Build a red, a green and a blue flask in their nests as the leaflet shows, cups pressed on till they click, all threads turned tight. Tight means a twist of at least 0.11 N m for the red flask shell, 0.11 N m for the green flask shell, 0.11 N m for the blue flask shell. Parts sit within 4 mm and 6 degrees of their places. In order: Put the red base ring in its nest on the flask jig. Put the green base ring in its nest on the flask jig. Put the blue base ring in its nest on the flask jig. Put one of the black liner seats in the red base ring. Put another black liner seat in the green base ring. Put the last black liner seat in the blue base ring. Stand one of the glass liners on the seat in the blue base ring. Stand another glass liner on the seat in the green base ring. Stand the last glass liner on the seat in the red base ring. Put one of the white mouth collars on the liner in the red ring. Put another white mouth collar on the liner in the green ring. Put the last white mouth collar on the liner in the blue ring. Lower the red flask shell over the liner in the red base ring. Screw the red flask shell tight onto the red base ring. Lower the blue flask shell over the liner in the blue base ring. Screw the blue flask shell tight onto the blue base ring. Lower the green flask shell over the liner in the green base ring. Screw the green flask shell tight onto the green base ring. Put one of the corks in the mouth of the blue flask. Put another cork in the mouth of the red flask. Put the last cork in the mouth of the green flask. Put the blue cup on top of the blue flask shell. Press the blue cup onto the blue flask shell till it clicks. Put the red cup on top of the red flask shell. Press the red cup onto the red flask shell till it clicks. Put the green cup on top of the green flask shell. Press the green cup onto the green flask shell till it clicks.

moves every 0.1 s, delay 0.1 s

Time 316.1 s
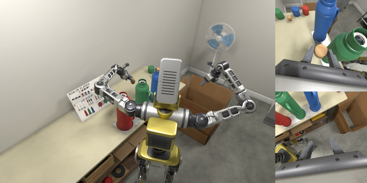C540 R623707525476591535582500557055e666697454 L489746595567571522531500405044e430709515

L519454484500503500500
L521457480500503500500
L520463477
L519471476500502499500e497490493
L515481480
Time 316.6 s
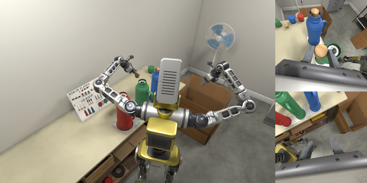C540 R623707525476591535582500557055e666697454 L499724585568571519527501404044e430703513

L510488486
L504494493
hold
L500500499
hold
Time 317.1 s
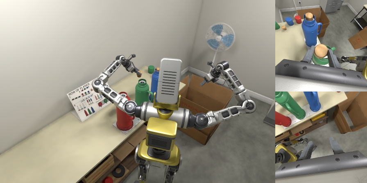C540 R623707525476591535582500557055e666698454 L503719580569570518526500403044e429701511

B500500499
B500500491
B500500478
R501500499 L502500501 B500500462
B500500448
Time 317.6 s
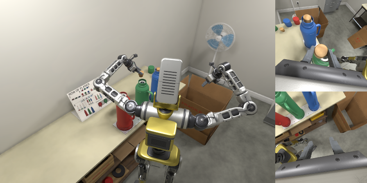C540 R626707521478591536584500554055e666698450 L509719581570570515521500402044e431701514

L502500500 B500500438
R501500499 B500500432
B500500429
B500500431
B500500436
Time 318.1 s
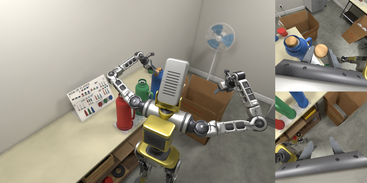C540 R643707497487591540595500531055e665698420 L544719584571570498497500400044e451701537

B500500445
L499500500500500500500 B500500457
R500500501 B500500472
B500500488
R499500502 L498500501 B504500498
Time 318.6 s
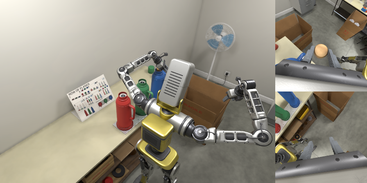C540 R651707479494590542599500516055e659698397 L567719581569571486480500402044e470701552

B512500501
B522500500
B532500500
B541500500
B548500499
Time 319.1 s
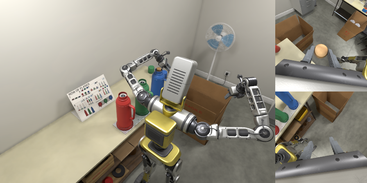C540 R657707488494591542599500516055e664698403 L574719589570570487481500402044e475701558

B555500499
B560500499
B564500500
B567500500
B569500500
